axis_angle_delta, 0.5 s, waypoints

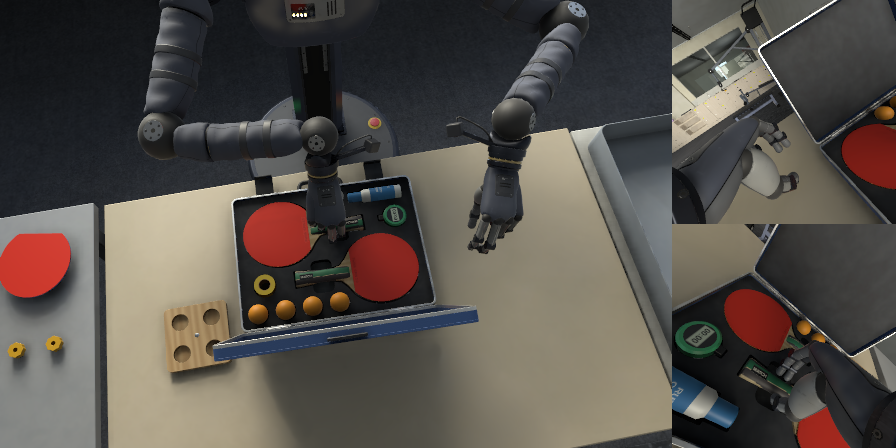R 526 -18 42, -3 -2 -100, 100 1 -3, 27, tips 15 25 124, 23 67 125, 6 67 125, -10 43 56, -22 42 51. L 633 240 160, 28 -22 -93, -94 14 -31, 39, tips 15 -21 124, 24 -74 125, 6 -74 125, -10 -40 66, -22 -39 59. Base. Camera 985 -53 1138, -39 3 -92, 13 99 -2

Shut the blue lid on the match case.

right position: -2.8 -6.4 6.2; rotation: -0.30 0.25 0.92 23.7; gripper: 3.0; thumb: 0.0 -0.1 0.0; index: 0.1 0.2 0.0; middle: 0.0 0.2 0.0; ring: 0.0 -0.2 0.7; little: 0.1 -0.2 0.6
left position: 6.7 -10.5 9.7; rotation: 0.92 -0.31 0.24 26.3; gripper: 4.2; thumb: 0.0 0.2 0.0; index: 0.0 0.0 0.0; middle: 0.1 -0.1 0.0; ring: 0.0 0.0 0.0; little: 0.0 0.0 0.0
base: 0.0 0.0 0.0
